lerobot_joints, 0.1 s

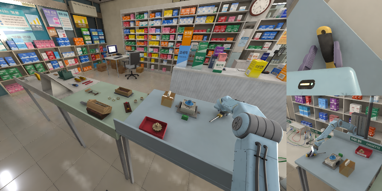R joints 4 53 5 60 -53 45 -132, 823 -92 28, 53 -37 -76, -58 -82 0, 47. Torso joints 579. Base. Camera 20 226 552, 75 39 -53, 46 -89 0
{"j1.pos": 3.9, "j2.pos": 53.3, "j3.pos": 4.8, "j4.pos": 59.8, "j5.pos": -53.0, "j6.pos": 45.0, "j7.pos": -132.2, "grip.pos": 66, "t1.pos": 579.1, "forward.pos": 0.0, "left.pos": 0.0, "turn_left.pos": 0.0}

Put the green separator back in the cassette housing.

{"j1.pos": 4.3, "j2.pos": 51.8, "j3.pos": 5.8, "j4.pos": 58.4, "j5.pos": -52.4, "j6.pos": 48.1, "j7.pos": -135.5, "grip.pos": 66, "t1.pos": 579.2, "forward.pos": 0.0, "left.pos": 0.0, "turn_left.pos": 0.0}
